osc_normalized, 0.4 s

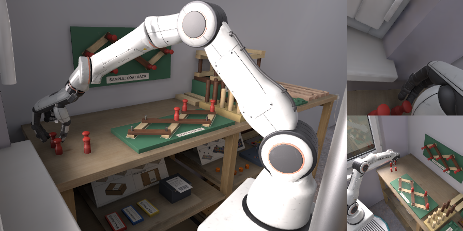R 798 204 44, 13 -4 -99, 80 60 8, 35, tips 21 38 176, 34 94 178, 9 94 178, -14 57 94, -30 55 84. Base. Camera -72 601 444, 59 -74 -34, -77 -63 3

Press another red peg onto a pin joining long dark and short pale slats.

[-0.001, 0.000, -0.002, 0.000, 0.000, 0.000, 0.58, 0.001, 0.029, -0.001, -0.005, -0.035, 0.002, 0.000, -0.031, 0.000, 0.000, 0.000, 0.000, 0.000, 0.000, 0.000, 0.000, 0.000, 0.000]
